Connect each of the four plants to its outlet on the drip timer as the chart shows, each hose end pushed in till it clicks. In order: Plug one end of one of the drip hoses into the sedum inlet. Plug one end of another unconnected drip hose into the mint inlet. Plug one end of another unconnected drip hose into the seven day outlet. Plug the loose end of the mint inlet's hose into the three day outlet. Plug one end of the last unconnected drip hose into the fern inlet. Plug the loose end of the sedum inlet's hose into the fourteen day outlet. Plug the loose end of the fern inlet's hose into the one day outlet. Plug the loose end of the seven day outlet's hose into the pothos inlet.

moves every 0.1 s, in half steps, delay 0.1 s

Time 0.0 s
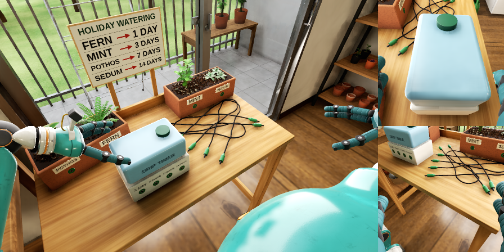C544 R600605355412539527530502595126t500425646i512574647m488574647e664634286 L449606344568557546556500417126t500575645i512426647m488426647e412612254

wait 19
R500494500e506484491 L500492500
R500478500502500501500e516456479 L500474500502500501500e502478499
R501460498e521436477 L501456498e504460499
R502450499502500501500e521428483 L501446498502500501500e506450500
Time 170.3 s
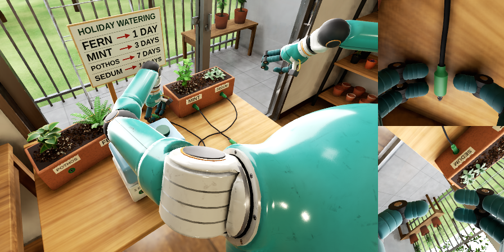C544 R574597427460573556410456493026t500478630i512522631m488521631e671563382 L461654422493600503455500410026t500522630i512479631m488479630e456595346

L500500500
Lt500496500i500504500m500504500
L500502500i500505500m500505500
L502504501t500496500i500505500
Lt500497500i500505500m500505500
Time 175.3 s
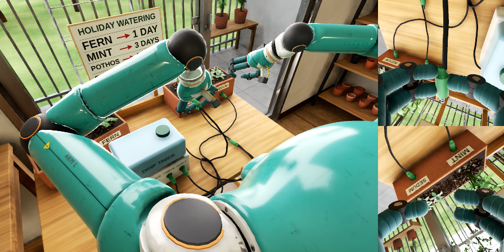C544 R538597414449573546414456474026t500478630i512522631m488521631e643563390 L503594365508589545423534446008t500514629i512489630m488490630e435570311

B490510534
B496505516
hold
hold
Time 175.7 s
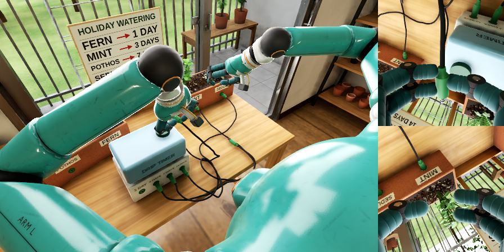C544 R522597403445573540417456465026t500478630i512522631m488521631e628563392 L492593351503589546430534438008t500514629i512489630m488490630e430570291

hold
hold
hold
hold
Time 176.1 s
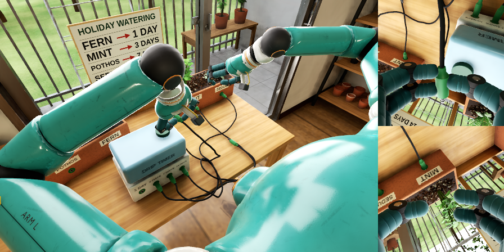C544 R523597405445573540417456465026t500478630i512522631m488521631e628563392 L492594352503589545429534438008t500514629i512489630m488490630e431570292

hold
R484498488508474494500 L494508479498502496500
R466498475517448486500 L486518456495506490500
R448498465524436484500 L476528436493508486500
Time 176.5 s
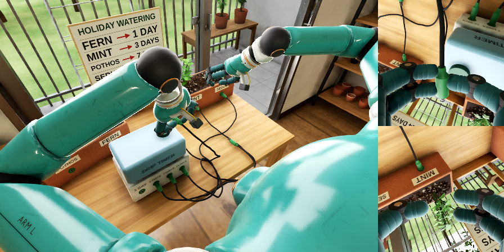C544 R520597403442573536421461453026t500478630i512521631m488521631e628563393 L492595349505589545429535438008t500514629i512489630m488490630e430571290

R433500458527434487500 L474536427495510485500
R424506453529434488500 L472546425495510485500
R417510449531434492500 L471554433496508486500
R414514446531440495500 L470562440498508487500
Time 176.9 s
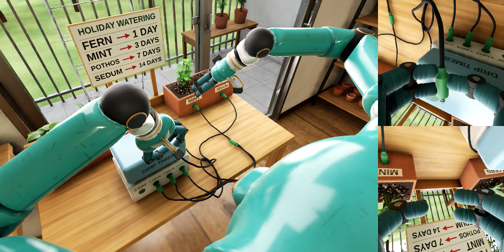C544 R505598393436574521451482415026t500478630i512521631m488521631e617565396 L486604334518590540429540442008t500514629i512489630m488490630e423577269

R414516444527450497500 L471568442498506487500
R414516441517466499500 L467572447496504486500
R414514441510482501500e405512499 L463574454496504486500
R415514439e400510493 L462578464498506487500
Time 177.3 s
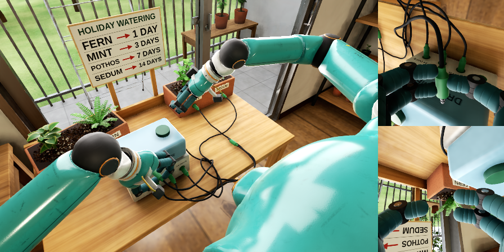C544 R486601380432572512481498402026t500478630i512521631m488521631e599569398 L480619321529588537431546444008t500514629i512489630m488490630e421582242

R416514438503498500500 L463582473501508490500
R422514440 L468586488504512493500
R431512445 L473584503507516495500
R445512457 L481572513507518498500t500490495i500510494m500509495
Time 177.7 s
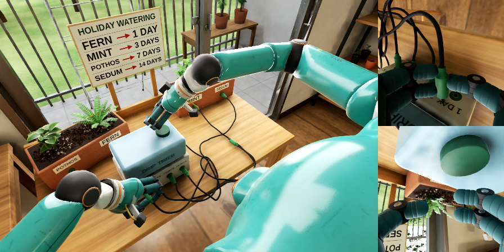C544 R469604366432572512483500401026t500478630i512521631m488521631e577572395 L473636317538585536431552450008t500514629i512489630m488490630e425585226

R461514469 L487556515507516501500t500489494i500511493m500510495
R479508484 L495532509506510502500m500509495
R494504495 Lt500491496i500509495m500508496
hold
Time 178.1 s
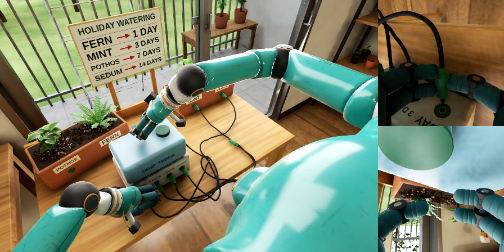C544 R462606361432572512483500401026t500478630i512521631m488521631e566573391 L471647319542583536427554459008t500514629i512489629m488490630e427593226

hold
R500500500
hold
L499498502
R500498503 L500498503
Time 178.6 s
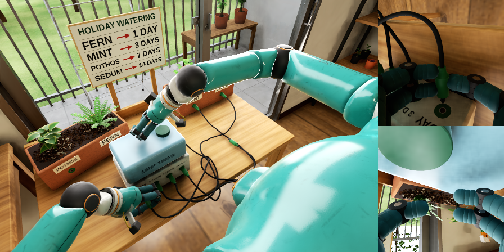C544 R462606361432572512483500401026t500478630i512521631m488521631e566574391 L471646319542584536426554460008t500515629i512489629m488490630e427593226

hold
hold
hold
R500510500 L495494503
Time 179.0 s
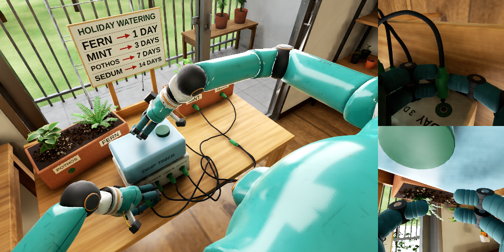C544 R462606361432572512483500401026t500478630i512521631m488521631e567573391 L471646319542584536426554460008t500515629i512489629m488490630e427593226

R500520500 L488490508500498500500
R500522500 L489496512
R500516500 L497506513
R501512498 L497506513
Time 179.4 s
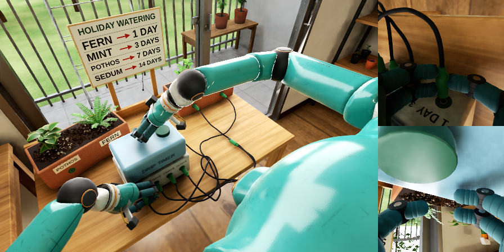C544 R462609361432572512483500401026t500478630i512521631m488521631e567575391 L469645321541584536427554459008t500515629i512489629m488490630e427593227

R501510498 L494502510
hold
L497500503t500488492i500510496m500510495
L497500503t500486491i500511495m500511494
